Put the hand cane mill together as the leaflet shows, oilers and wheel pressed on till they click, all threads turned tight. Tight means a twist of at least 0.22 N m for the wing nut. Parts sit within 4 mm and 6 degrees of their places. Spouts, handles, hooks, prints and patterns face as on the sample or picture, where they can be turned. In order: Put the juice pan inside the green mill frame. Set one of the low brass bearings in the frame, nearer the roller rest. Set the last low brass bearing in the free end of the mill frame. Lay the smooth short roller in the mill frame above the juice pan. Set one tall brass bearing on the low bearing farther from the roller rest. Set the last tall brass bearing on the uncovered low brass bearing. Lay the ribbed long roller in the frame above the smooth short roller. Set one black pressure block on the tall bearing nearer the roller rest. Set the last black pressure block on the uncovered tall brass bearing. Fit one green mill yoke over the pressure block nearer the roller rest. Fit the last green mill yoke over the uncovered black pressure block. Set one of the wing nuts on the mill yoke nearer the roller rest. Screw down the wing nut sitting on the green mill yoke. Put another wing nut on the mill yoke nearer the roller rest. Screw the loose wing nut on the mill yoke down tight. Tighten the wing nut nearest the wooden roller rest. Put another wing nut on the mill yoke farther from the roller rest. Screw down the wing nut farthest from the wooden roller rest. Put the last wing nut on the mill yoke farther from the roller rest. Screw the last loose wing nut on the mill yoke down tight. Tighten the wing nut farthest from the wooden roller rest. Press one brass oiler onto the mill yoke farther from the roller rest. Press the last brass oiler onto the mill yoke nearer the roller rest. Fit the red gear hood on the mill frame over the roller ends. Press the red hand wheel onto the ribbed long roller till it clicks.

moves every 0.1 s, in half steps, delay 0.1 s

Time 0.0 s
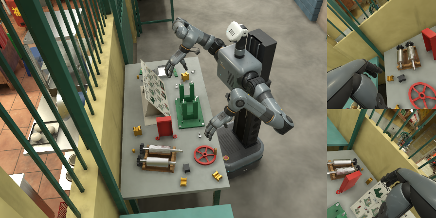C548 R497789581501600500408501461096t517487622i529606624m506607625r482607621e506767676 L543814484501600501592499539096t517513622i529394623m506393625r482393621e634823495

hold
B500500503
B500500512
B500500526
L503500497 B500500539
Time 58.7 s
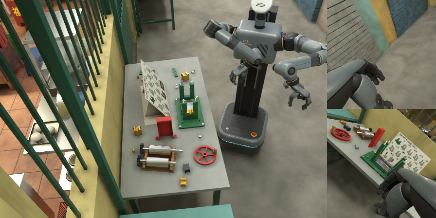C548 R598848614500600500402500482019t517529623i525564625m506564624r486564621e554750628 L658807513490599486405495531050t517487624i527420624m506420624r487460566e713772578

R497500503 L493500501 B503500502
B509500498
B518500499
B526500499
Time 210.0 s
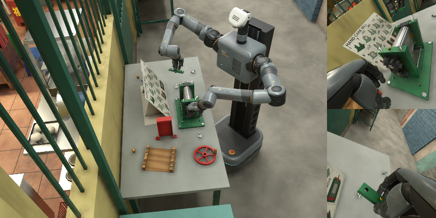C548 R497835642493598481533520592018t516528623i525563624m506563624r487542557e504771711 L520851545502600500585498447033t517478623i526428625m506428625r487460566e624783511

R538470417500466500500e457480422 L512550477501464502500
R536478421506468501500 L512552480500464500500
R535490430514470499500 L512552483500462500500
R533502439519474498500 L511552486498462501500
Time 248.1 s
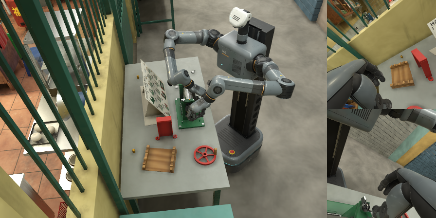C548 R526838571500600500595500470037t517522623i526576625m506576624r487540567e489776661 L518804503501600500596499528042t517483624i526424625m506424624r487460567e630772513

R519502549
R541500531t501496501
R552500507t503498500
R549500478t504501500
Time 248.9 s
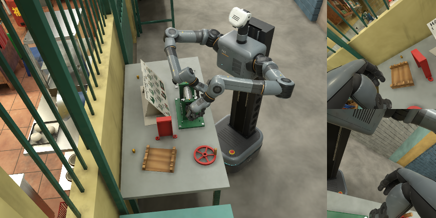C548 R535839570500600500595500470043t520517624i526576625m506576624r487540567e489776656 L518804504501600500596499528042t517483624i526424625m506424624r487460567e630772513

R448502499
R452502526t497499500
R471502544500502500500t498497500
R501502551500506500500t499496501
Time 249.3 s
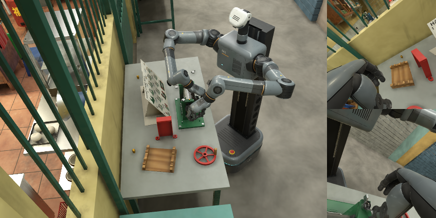C548 R526839571500600500595500470038t516522623i526576625m506576624r487540567e488777661 L518804503501600500596499528042t517483624i526424625m506424624r487460567e630772513

R526500541500514500500t500495501
R545500520502524499500t502496501
R551500492502530499500
R541500464500530500500t504502500
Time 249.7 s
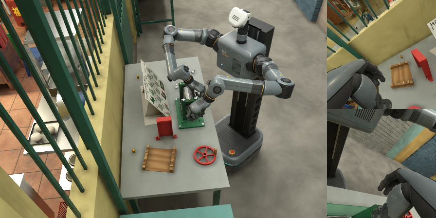C548 R531839578500600500590500457046t514513624i526576625m506576624r487540567e489775668 L517804504501600500596499528042t517483624i526424625m506424624r487460567e630772513

R521498447500530500500t503504500e506480467
R495498440500532500500t502506500
R469498450498532501500t499507499
R449500472497530500500t497506499
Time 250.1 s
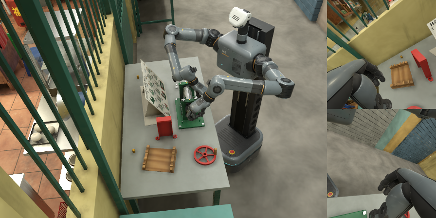C548 R533839567500600501578501437044t520515624i526576625m506576624r487540567e490771661 L518804504501600500596499528042t517483624i526424625m506424624r487460567e630772513

R442502501499530498500t496503499
R449502526500532500500t496500500
R471502544498530501500t496497500
R501502548498530501500t497495501
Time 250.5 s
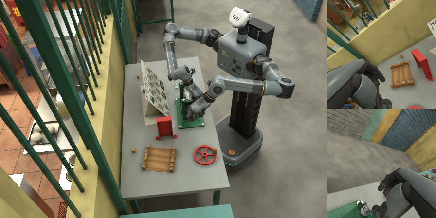C548 R524839567500600500563500423036t518524623i526576625m506576624r487540567e490770667 L518804503501600500596499528042t517483624i526424625m506424624r487460567e630772513

R526502538500530500500t499493501
R544502516502530499500t501492501
R545502495502530499500t503494501
R535500477500526500500t506497501
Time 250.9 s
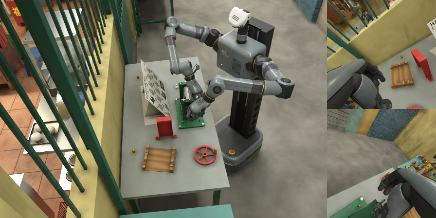C548 R527839573500600500541500409045t511515623i526576625m506576624r487540567e493761673 L517804504501600500596499528042t517483624i526424625m506424624r487460567e630772513

R521500472500518500500t508503501
R514500483500510500500t510508500
Rt510514500
Rt511518500
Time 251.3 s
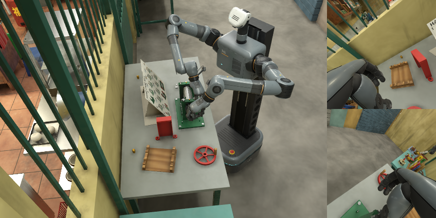C548 R530839570499600500531500405056t512503623i526576625m506576624r487540567e495757669 L517804504501600500596499528042t517483624i526424625m506424624r487460567e630772513

Rt511521500 L506500498
Rt510523499
Rt509524498
Rt507524498
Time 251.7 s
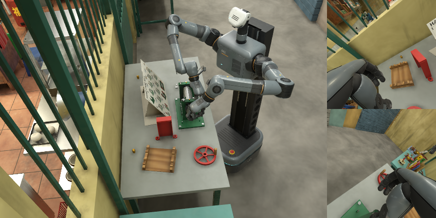C548 R530839570499600500531500405052t517508624i526576625m506576624r487540567e495757669 L517804504501600500596499528042t517483624i526424625m506424624r487460567e630772513

Rt505523497 L502500496
Rt501514498i500499500m500499500 L500500497
R500494497t495499500i500498500
R498484501t495502500i499494499m500494499r500500499
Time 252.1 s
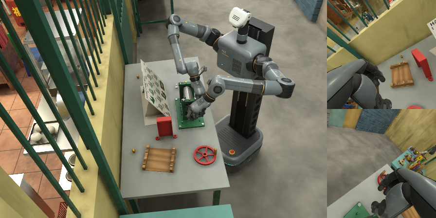C548 R531839569500600500531500405030t523529622i526576625m506576624r487540567e495757668 L518804503501600500596499528042t517483624i526424625m506424624r487460567e631772513

R493474511500494500500t495494501i500497500m500497500r500499500
R487470516500488500500t498503500i500496500m500497500r500500499 L498498504
R476476522502480499500t498494501i500500501m500500501r500500501 L498500501
R467490527502472499500
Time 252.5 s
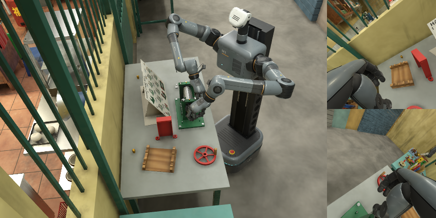C548 R530834571499600500535500406029t518526623i526572625m506572624r487540566e495758672 L518804504501600500596499528042t517483624i526424625m506424624r487460567e630772513

R469498525500474500500i500501500
R477500519500478500500 L500500500
R488500510502458499500
R497500503503426500500 L504500499
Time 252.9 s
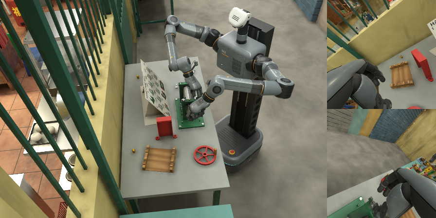C548 R523833576500600500555500416033t517522623i526572625m506572625r487540567e492767678 L517804504501600500596499528042t517483624i526424625m506424624r487460567e630772513

R499502498501406502500
R499502496500400500500
R500500497502398499500
R502500499501400502500e506512407
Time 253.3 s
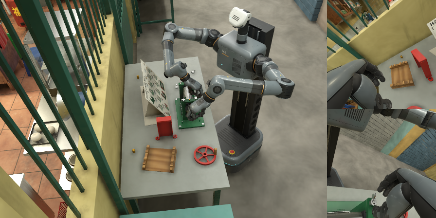C548 R523833576500600500596500471033t517522623i526572625m506572625r487540567e489775662 L518804503501600500596499528042t517483624i526424625m506424624r487460567e630772513

R502500499501400502500
R502500499501400502500
R502500496501400502500
R500500497501400502500
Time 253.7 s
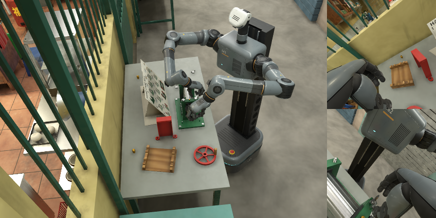C548 R523833576501600500593500536034t517522623i526572625m506572625r487540567e491776648 L518804503501600500596499528042t517483624i526424625m506424624r487460567e630772513

R502500499501400502500e535480432
R503500497500400503500e546446442
R502504499501428504500e539446463
R501510502501470504500
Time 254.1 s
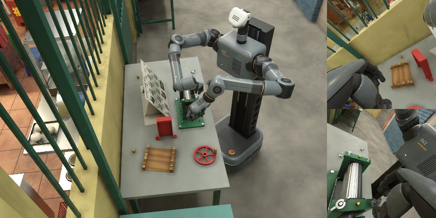C548 R523833575502600500543499590034t517522623i526572625m506572625r487540567e499771633 L518804503501600500596499528042t517483624i526424625m506424624r487460567e630772513

R498522501
R496532501
R497530500
R500522500t500501500i500499500m500498500
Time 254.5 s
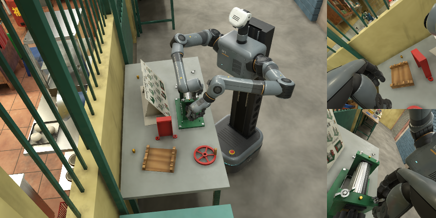C548 R523838575500600501531500595034t517522623i526572625m506572625r487540567e501771631 L517804504501600500596499528042t517483624i526424625m506424624r487460567e630772513

R503512500500502500500t500506500i500495500m500493500
R501504502500506500500t500510500m500495500
R498502501500506500500t500504500i499495500m500494500
Rt500503500i499495500m500499500
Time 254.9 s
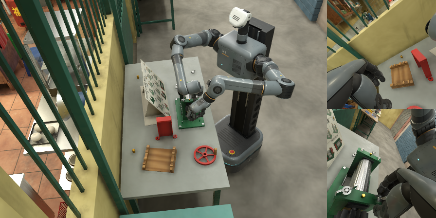C548 R523840575500600501533500594024t517527623i525568625m506567625r487540567e500772631 L518804503501600500596499528042t517483624i526424625m506424624r487460567e630772513

Rt500499500i500499500m500498499
R502498499t501513496i500494498m500493497r500500498
Rt504529488i499486495m500485493r500500497
Rt506540478i498479491m500478489r500500497
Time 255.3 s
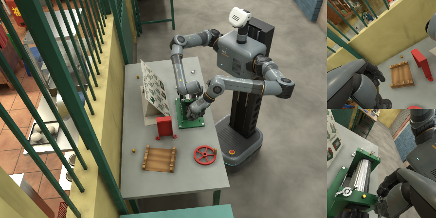C548 R523841575500600501534499594013t517535622i525563624m506565624r487540566e500772631 L518804504501600500596499528042t517483624i526424625m506424624r487460567e630772513

R502498499500508500500t506534481r500500497
R503500500500532500500t506532483m500478489r500500497
R504504499499554498500t506526486i499486495m500480491r500500497
R503504497499562498500t506522489i499489496m500483492r500500497
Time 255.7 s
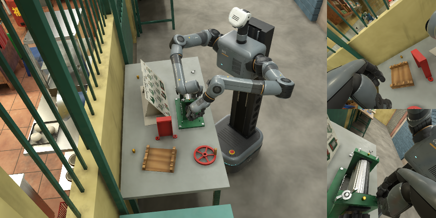C548 R522840576499600500548500588001t515543619i524557622m506564624r487540562e498773634 L517804504501600500596499528042t517483624i526424625m506424624r487460567e630772513

R503504497499564498500t505516493i499492498m500485494r500500497e481504534
R503504495499566498500t505510496i500496498m500489495
R503504495499566498500t504504499i500500499m500492497r500501497
R502504493499566498500t504499501i500502501m500494498
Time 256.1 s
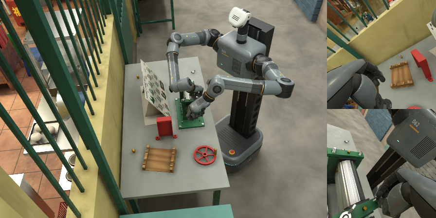C548 R522840576499600500583501556002t514542620i524556622m506564625r487540559e494773643 L518804504501600500596499528042t517483624i526424625m506424624r487460567e630772513

R501506494500564500500t503497502i500504502m500495498
R501506494500564500500r500501499
R498506494499566498500t503497501r500502499
R495508494499566498500m500494498e491488559
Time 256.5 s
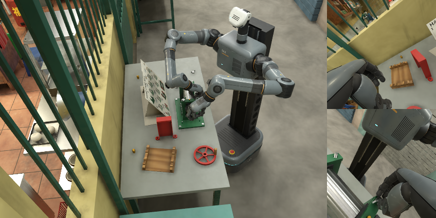C548 R523840577499600500598501520006t514540621i525560624m506566625r487541557e491773651 L518804504501600500596499528042t517483624i526424625m506424624r487460567e630772513

R495508494499564498500e495488553
R493508495500556500500t504503499i500498499m500490496r500500501
R494508502499548498500t502510497i500495498m500487495
R495508507499544498500t501513496i500494498m500487495 L494500502
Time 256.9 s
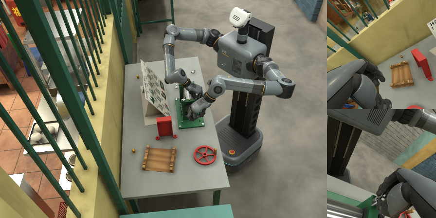C548 R523840575499600500596501471006t517539621i525560623m506564624r486543556e490770663 L518804503501600500596499528042t517483624i526424625m506424624r487460567e630772513

R498506507502544499500t503513495i499493497
R501506504502542499500t504510496i499493498
R501506502500542500500t504504498i500495498m500501500r500500499 L502500499
R501506502500542500500t504500500i500498499m500503501 L502500499
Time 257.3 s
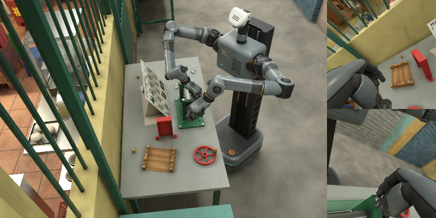C548 R523840576500600500584500446000t513542620i525560623m506555621r486543557e491768669 L517804504501600500596499528042t517483624i526424625m506424624r487460567e630772513

R500506503500542500500t505497501i500500501m500505502
R498506501499544498500t506495502i500501501m500504502 L500500500
R500506503499544498500 L500500500
R500506503500544500500t506494503i500503501m500502501r500500501
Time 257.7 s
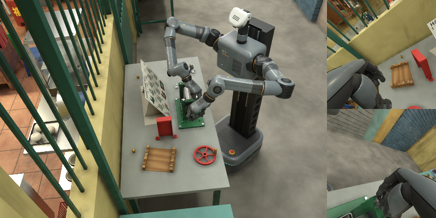C548 R523840576500600500561500420001t511541620i525559623m506560623r486543556e493762675 L518804503501600500596499528042t517483624i526424625m506424624r487460567e630772513

R500506503500544500500t506493503e521458506
R500506503499544498500i500504501r500499502
R498506504499540498500t507492503m500501500r500499502
R498506504500530500500i500505501m500502500r500499503
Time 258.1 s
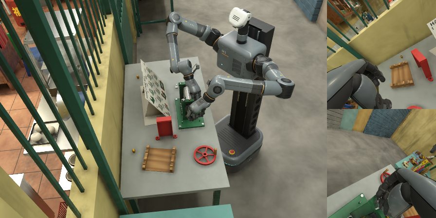C548 R523840576500600500534500406002t510541620i525558623m506561624r487542558e498754675 L518804503501600500596499528042t517483624i526424625m506424624r487460567e630772513

R500506503500522500500t507491503r500499503
R500506503500518500500t507492503r500499503
R501506504498518501500t507495503i500503501m500499500r500500501
R501506504498518501500t508499501i500501500m500496499r500501498
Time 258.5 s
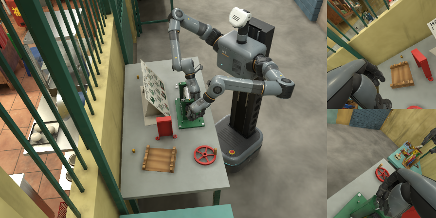C548 R523840576500600501520501402003t510541620i525558623m506563624r487541561e501748674 L518804503501600500596499528042t517483624i526424625m506424624r487460567e630772513

R501506504500514500500t508499501
R500506503500510500500t508497501i500502500m500498499r500501497
Rt508495502m500501500
Ri500503501r500501498
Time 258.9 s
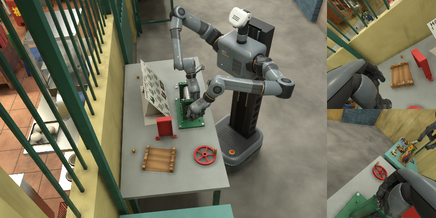C548 R523840576500600500513500401001t509542619i525558623m506559623r487542558e504745672 L518804503501600500596499528042t517483624i526424625m506424624r487460567e630772513

Rt508496502i500502500
R500500500500500500500t509498502i500501501m500499500
hold
hold
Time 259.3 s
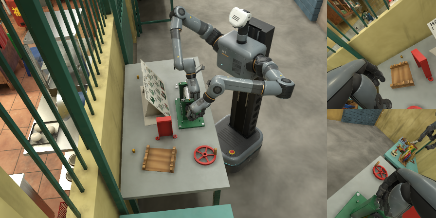C548 R523840576500600501514501401001t509541620i524558623m506560623r486543557e503745672 L518804503501600500596499528042t517483624i526424625m506424624r487460567e630773513

Ri500502500
R501502502500498500500t507499501
R500504503500472500500t506495502i500504501m500503501r500499502
R498506504500442500500t505488503i501509501m500508501r500498506
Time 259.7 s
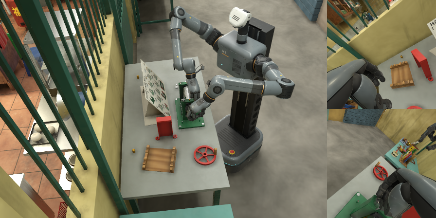C548 R523840576500600501523501403002t510541620i525558623m506560623r486543557e500750674 L518804503501600500596499528042t517483624i526424625m506424624r487460567e630772513

R497506505499448498500t505483503i501512501m500510501r500499507
Rt505482504i501510501m500508501r500499506
Rt506482504i500505501r500499505
Ri500500501m500500501
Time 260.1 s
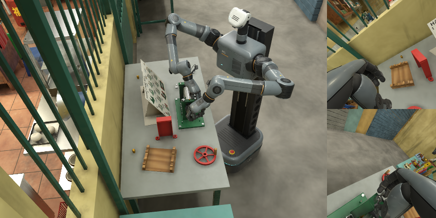C548 R522841576500600500545500410031t516523624i526571625m506570624r487541565e495759676 L517804503501600500596499528042t517483624i526424625m506424624r487460567e630773513

R503494500t504492500i500501500m500503500
R503488500t500499499
R501478502500498500500t498502499m500503499
R500468500500496500500t498504500i500501500m500501500
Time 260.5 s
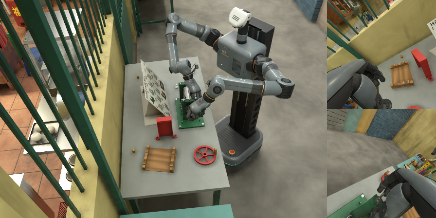C548 R523838576500600500545500411037t518519624i526571625m506573624r487540567e495758677 L518804503501600500596499528042t517483624i526424625m506424624r487460567e630772513

R500468500500490500500
R500476500500482500500m500499500
R497488500500478500500m500499500
R499494498500474500500
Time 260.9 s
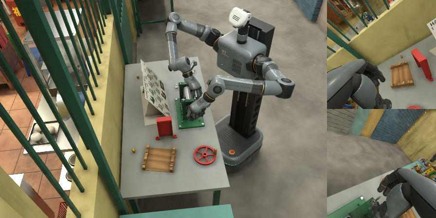C548 R523833576500600500555500416035t517521624i526572625m506573624r487540567e495760678 L518804504501600500596499528042t517483624i526424625m506424624r487460567e630772513

R500498500500478500500
R500502500500484500500
R500500500501462502500
R500500500503426500500
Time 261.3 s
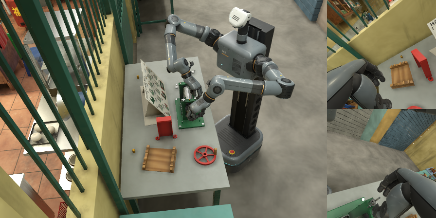C548 R523833576499600500571501430034t517521624i526572625m506572624r487540567e493763675 L518804504501600500596499528042t517483624i526424625m506424624r487460567e630772513

R499502498502404499500
R499502496502398499500
R499500496500398500500
R502498499500396500500e514510406
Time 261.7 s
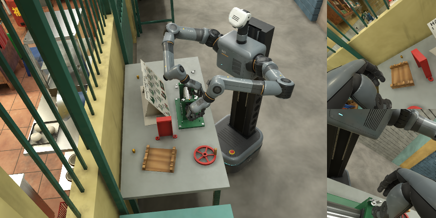C548 R522833576500600500600500497034t517521624i526572625m506572624r487540567e491770658 L517804503501600500596499528042t517483624i526424625m506424624r487460567e630772513

R503500500501396502500
R502500499501398502500
R500500497501398502500
R500500497503398503500
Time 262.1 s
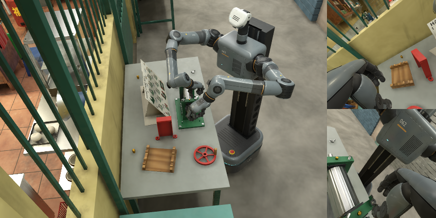C548 R523833575501600500573499568034t517521624i526572625m506572624r487540567e496771640 L518804503501600500596499528042t517483624i526424625m506424624r487460567e630773513

R502500499501398504500e538476443
R504498499500398503500e550442454
R504498499500398503500e559424465
R503498500500398503500e553430480
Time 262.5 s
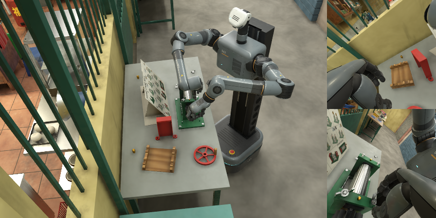C548 R523833575501600500515500599034t517521624i526572625m506572624r487540567e503765631 L518804503501600500596499528042t517483624i526424625m506424624r487460567e630772513

R501498502501398502500e546436493
R501498502501398502500
R501506502500428500500e518470509
R500512500500470500500
